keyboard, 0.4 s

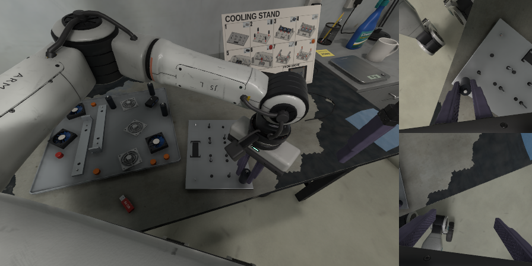R 366 301 162, 0 100 0, 97 0 -25, 128. L 124 421 192, 0 100 0, -71 0 71, 22. Base. Head 15 52. Camera 469, 0 78 62, 100 0 0

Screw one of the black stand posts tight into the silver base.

L> e46 x22
